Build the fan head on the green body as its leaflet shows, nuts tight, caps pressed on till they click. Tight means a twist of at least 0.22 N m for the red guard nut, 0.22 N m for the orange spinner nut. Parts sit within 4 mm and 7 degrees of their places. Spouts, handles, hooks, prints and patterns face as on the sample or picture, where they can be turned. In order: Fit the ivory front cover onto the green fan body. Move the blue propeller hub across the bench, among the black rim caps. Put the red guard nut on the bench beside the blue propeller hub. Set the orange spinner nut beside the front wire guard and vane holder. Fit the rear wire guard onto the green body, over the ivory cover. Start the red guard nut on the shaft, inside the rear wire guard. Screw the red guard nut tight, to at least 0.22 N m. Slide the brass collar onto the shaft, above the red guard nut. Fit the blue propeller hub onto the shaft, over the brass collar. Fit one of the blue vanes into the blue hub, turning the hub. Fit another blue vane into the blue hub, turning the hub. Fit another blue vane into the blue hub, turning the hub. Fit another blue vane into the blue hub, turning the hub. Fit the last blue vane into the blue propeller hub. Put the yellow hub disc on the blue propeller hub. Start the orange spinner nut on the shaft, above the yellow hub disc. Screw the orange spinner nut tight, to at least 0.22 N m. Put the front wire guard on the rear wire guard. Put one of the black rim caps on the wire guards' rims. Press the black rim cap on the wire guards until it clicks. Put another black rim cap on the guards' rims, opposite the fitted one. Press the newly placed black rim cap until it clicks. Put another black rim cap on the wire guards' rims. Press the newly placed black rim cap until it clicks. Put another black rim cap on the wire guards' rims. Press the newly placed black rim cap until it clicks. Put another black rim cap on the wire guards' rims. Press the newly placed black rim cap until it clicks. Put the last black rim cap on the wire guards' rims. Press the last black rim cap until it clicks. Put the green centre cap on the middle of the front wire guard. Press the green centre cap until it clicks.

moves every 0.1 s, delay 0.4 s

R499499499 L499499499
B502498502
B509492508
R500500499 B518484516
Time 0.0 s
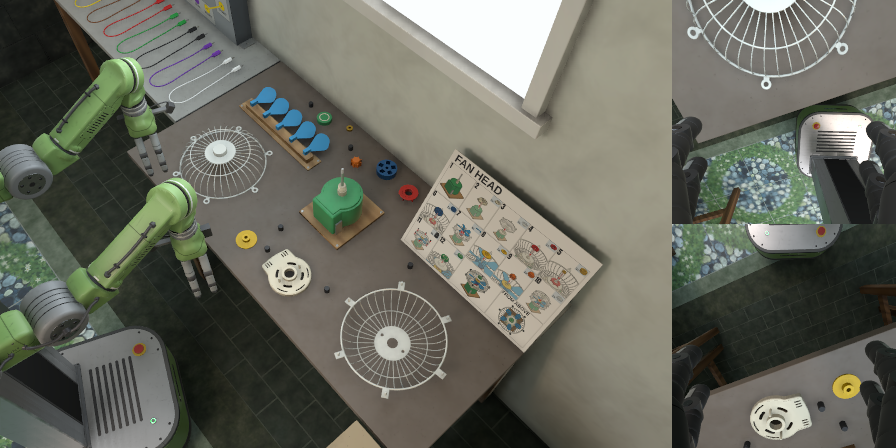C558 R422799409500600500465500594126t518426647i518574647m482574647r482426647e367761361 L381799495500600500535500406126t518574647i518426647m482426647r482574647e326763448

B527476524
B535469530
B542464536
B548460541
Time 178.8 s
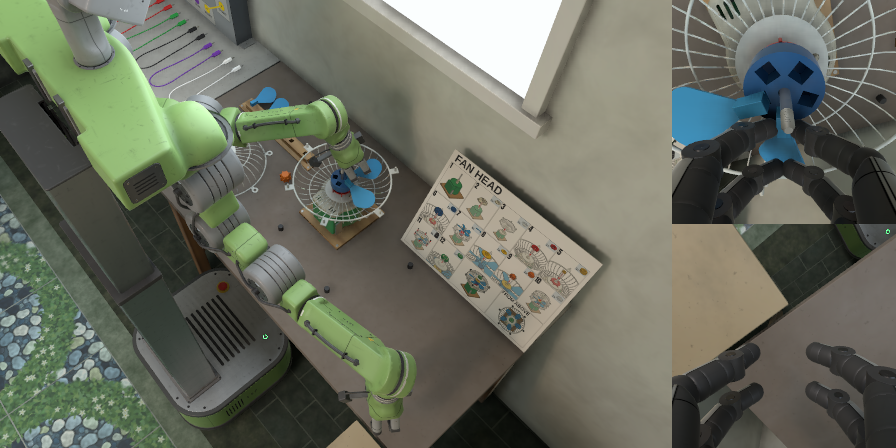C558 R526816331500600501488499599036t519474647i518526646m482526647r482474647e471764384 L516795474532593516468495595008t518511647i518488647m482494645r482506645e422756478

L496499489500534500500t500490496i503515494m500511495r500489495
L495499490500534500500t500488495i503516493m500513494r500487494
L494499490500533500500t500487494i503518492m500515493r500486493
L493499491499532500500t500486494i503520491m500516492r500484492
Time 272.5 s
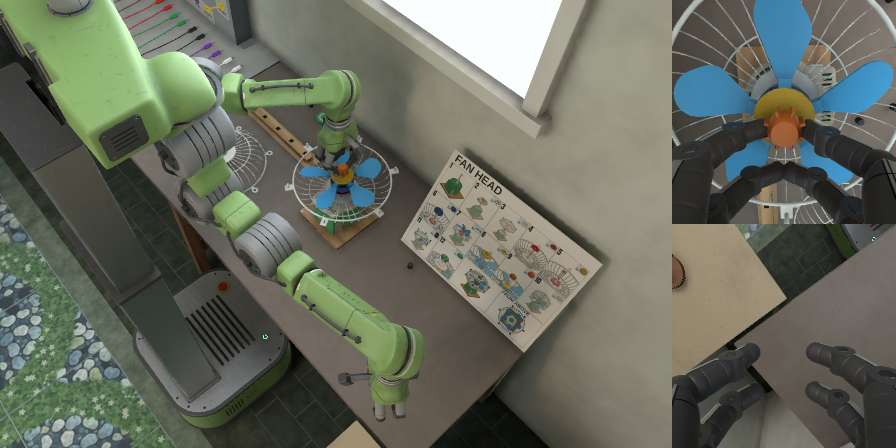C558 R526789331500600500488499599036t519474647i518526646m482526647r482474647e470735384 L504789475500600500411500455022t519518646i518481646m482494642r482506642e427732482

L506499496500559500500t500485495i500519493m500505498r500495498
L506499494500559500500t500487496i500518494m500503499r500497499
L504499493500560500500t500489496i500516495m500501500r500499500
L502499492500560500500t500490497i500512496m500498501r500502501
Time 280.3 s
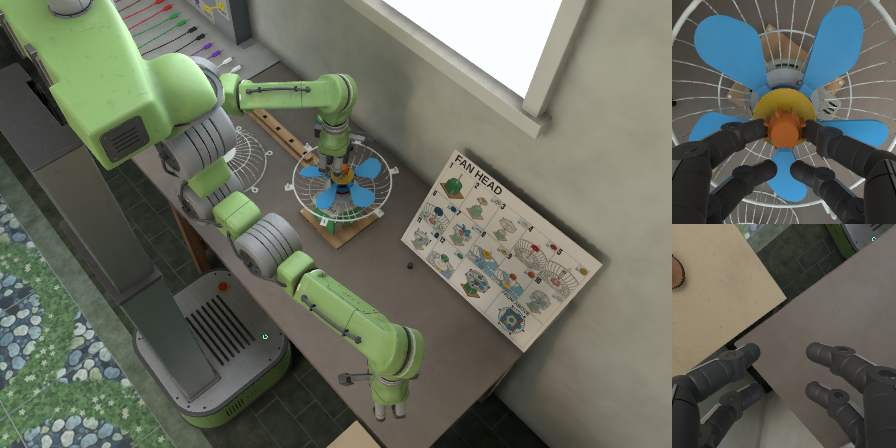C558 R526789331500600501488499599036t519474647i518526646m482526647r482474647e470735384 L502790472500600500473500404022t519519646i518481646m482494641r482506641e425730481

L505498506499556500500t500488496
Re501499499 L506499505500558499500i500518493m500504499r500496499e509510501
Re501498499 L507499503500559499500t500486495i500520492m500506498r500494498e509510500
L507499501500559500500t500484494i500522491m500508497r500492497
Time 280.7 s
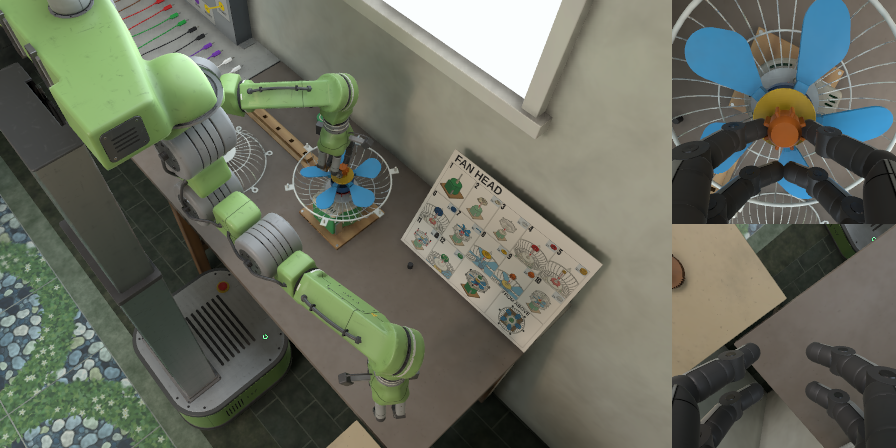C558 R526789331500600501488499599036t519474647i518526646m482526647r482474647e470735384 L502789473500600500445500417023t519519646i518481646m482493642r482507642e426731482

L508499500500559500500t500483493i500524490m500509495r500491495
L507499498499560500500t500482493i500526489m500511495r500489495
L506498496499560500500t500481493
L505499494500559499500t500482493i500525489m500510495
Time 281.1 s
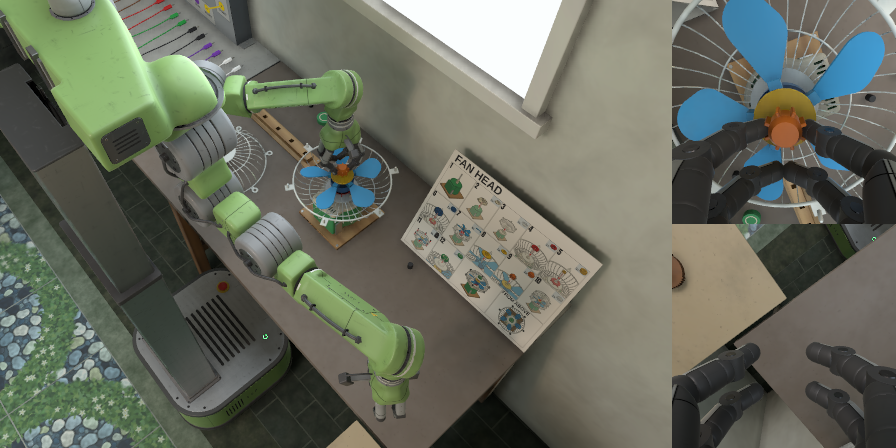C558 R526789331500600500488500599036t519474647i518526646m482526647r482474647e470735384 L505789476500600500401500484022t519519646i518481646m482494642r482506642e429735482

L504499493500559499500t500483494i500524490m500509496r500491496
L502498492500559499500t500485494i500522492m500507497r500493497
L501499491500559500500t500486495i500520493m500505498r500495498
L499499491500559500500t500487496i500518494m500503499r500497499
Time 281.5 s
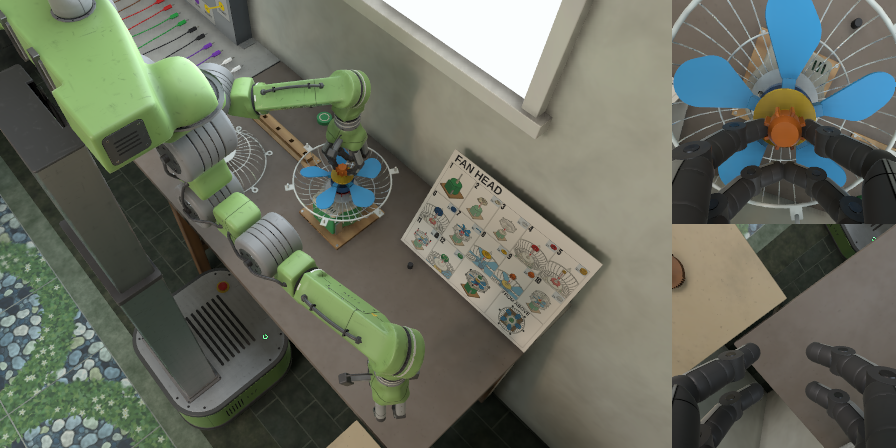C558 R526789331500600500488499599036t519474647i518526646m482526647r482474647e470734384 L509789475499600500422500563021t519519646i518481646m482494642r482506642e433736482

L497499491500559500500t500488496i500517494m500502499r500498499
L495499492500559500500t499489497i500515495m500501500r500499500
L493499493500559500500t499491497i500513496m500499501r500501501
L492499494499559500500t500492497i500511496m500498501r500502501
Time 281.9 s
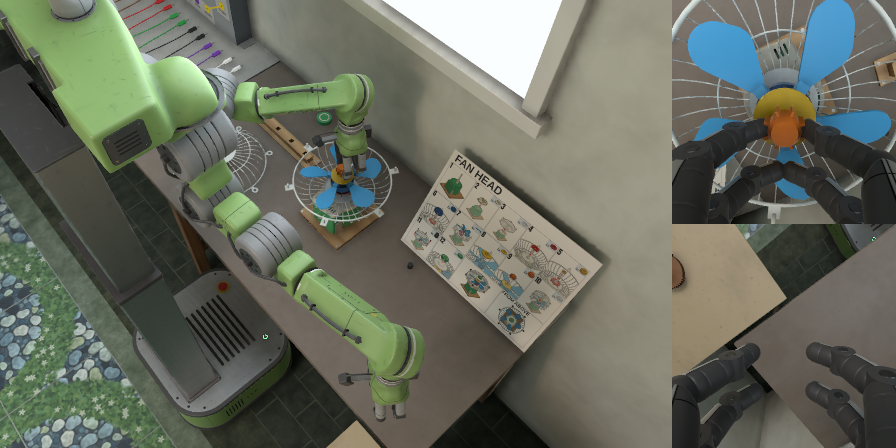C558 R526789331500600501488499599036t519474647i518526646m482526647r482474647e470734384 L511789471500600500495500600022t519519647i518481647m482494642r482506642e435738480

L491499495499559500500t500493498i500510497m500497501r500504501
L490500497500559500500i500509498m500496502r500504502
L489500499500559500500t500494499i500508498m500496502r500504502
L489500501500559500500m500497501r500503501
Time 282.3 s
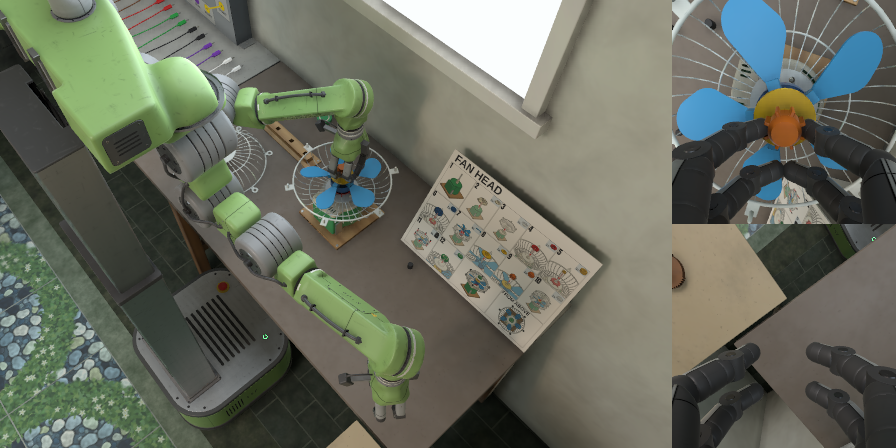C558 R526789331500600501488499599036t519474647i518526646m482526647r482474647e470734384 L509789468500600500570500571023t518519647i518481647m482493643r482507643e434742479

L490500503500559500500t500495499i500507498m500497501r500503501
L490500504500559500500
L491500505500555500500i500507498m500498500
L493500506500546500500t500496498i500506498r500501500
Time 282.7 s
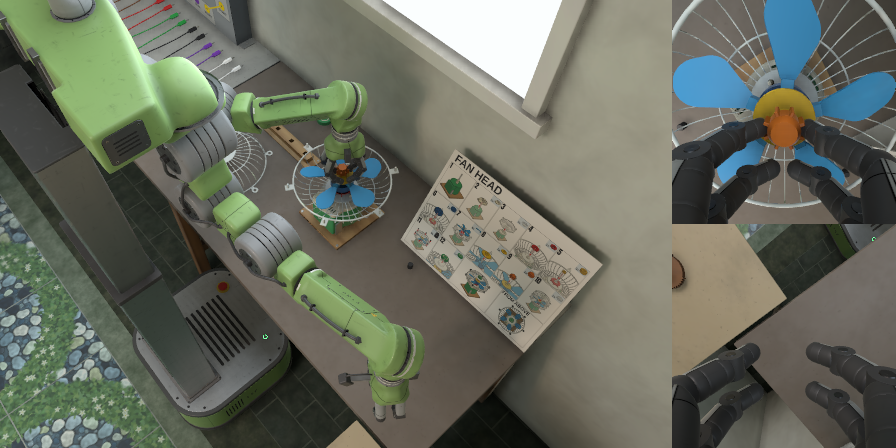C558 R526789331500600501488499599036t519474647i518526646m482526647r482474647e470734384 L506789466500600500600500495024t518520648i518480648m482489645r482512645e431746479

L496500505500532500500r500501500
L497500502500515500500m500499500r500501500
L498499501500504500500t500493498i500508497m500502499r500498499
Lt500490497i500513496m500507498r500493498
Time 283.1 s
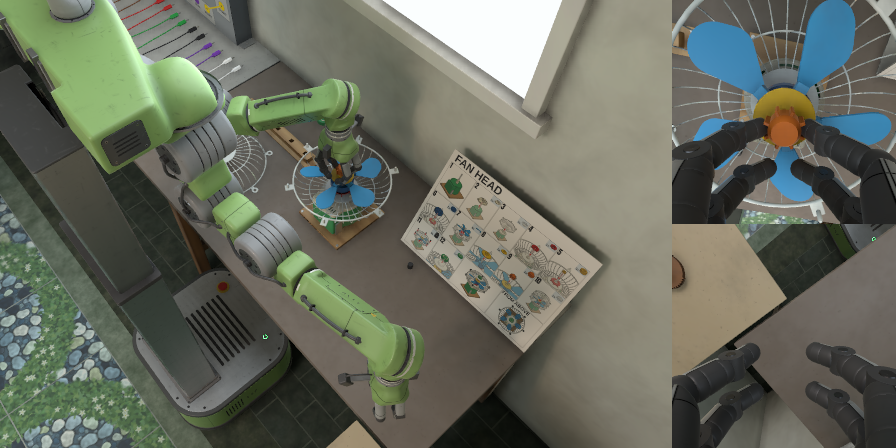C558 R526789331500600501488499599036t519474647i518526646m482526647r482474647e470734384 L503789468500600500566500425024t519520648i518480648m482486646r482514646e429749479

Lt500491498i500511497m500505499r500495499
Lt500496499i500506499m500501500r500499500
Lt500501500i500499500m500496501r500504501
Lt500501500m500495501r500505501
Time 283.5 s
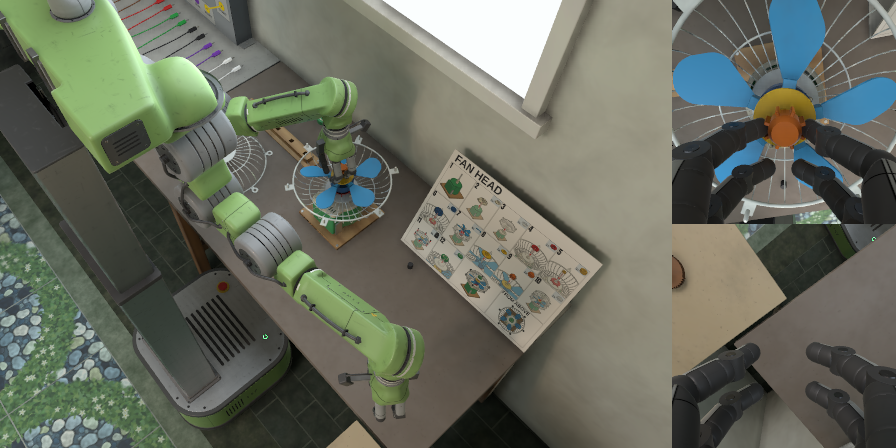C558 R526789331500600501488499599036t519474647i518526646m482526647r482474647e470734384 L502789469500600500549500413023t519520647i518480647m482487645r482514645e429750480

Lt500502500i500498500m500495501r500505501
Lt500502500i500498500m500495501r500505501
Lt500503499i500497499m500495500r500505500
Lt500508499i500493499m500489500r500511500
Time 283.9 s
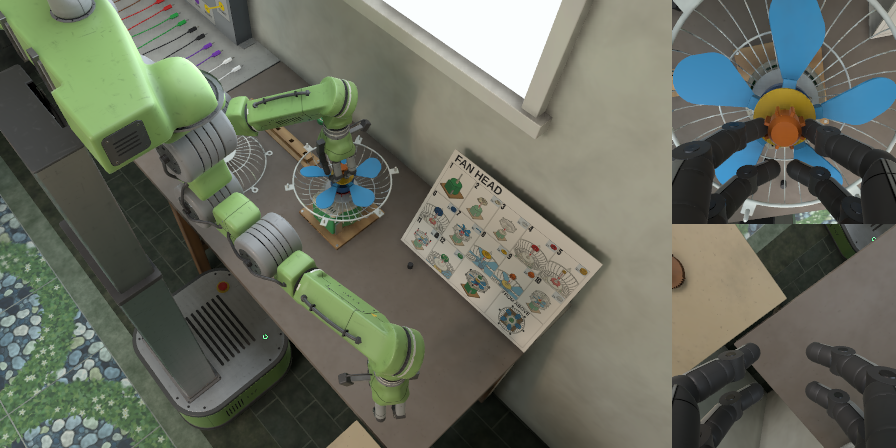C558 R526789331500600501488499599036t519474647i518526646m482526647r482474647e470734384 L502789469500600500549500413025t519521648i518480648m482488645r482512645e429750480

L499499500t500506499r500510500
Lt500503500i500496500m500492501r500508501
hold
L499499499500495500500t500499500
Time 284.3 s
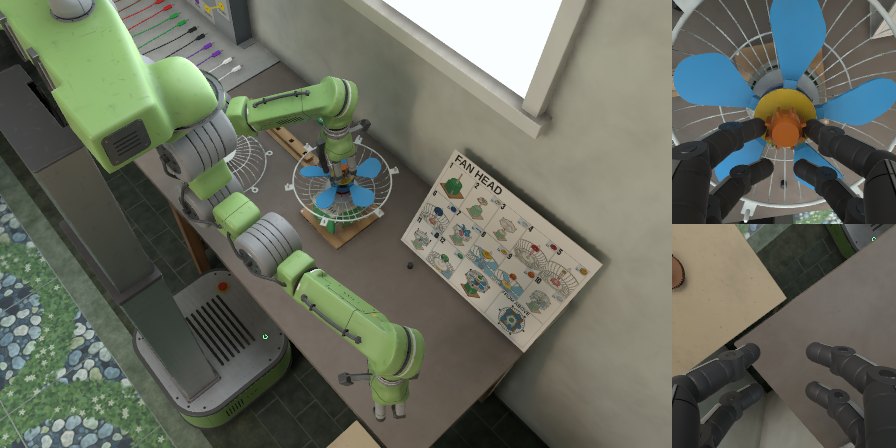C558 R526789331500600501488499599036t519474647i518526646m482526647r482474647e470734384 L502789469500600500550500413031t519524647i518477647m482482646r482518646e429750480

L500499498500486500500
L501499497500471500500m500499500
L503500496500456500500
L505499495500447500500
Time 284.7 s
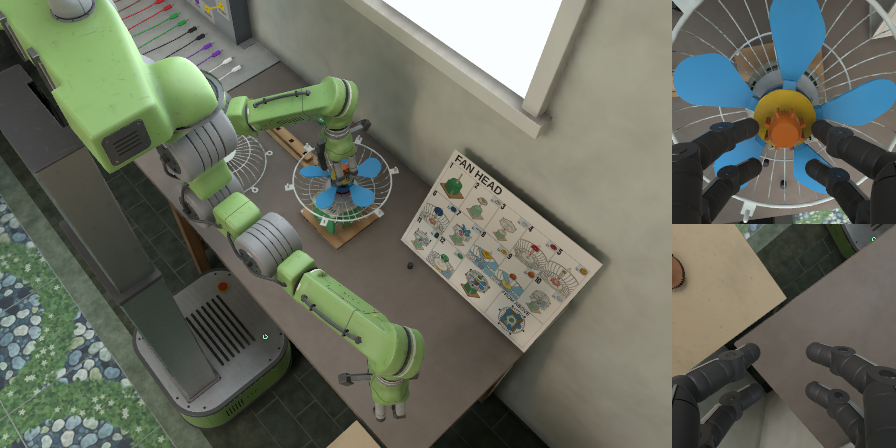C558 R526789331500600501488499599036t519474647i518526646m482526647r482474647e470734384 L502789469500600500550500413041t519529647i518472647m482473646r482527647e429750479

L506499496500444500500
L507499498500443500500
L507499500500442500500
L507499502501442500500
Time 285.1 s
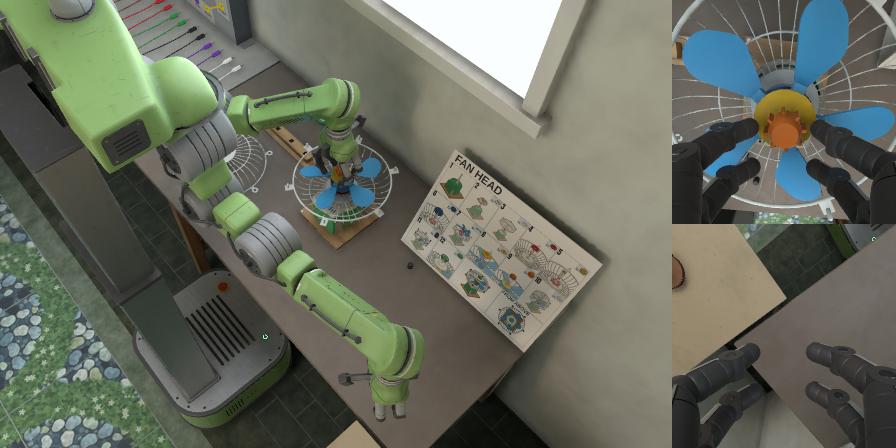C558 R526789331500600501488499599036t519474647i518526646m482526647r482474647e470734384 L504790467499600500584500446041t519528647i518472647m482472646r482527647e431747479

L506499504501442500500
L506499505500443499500e504492501
L504499506500443499500e505495502
L502499508500443500500
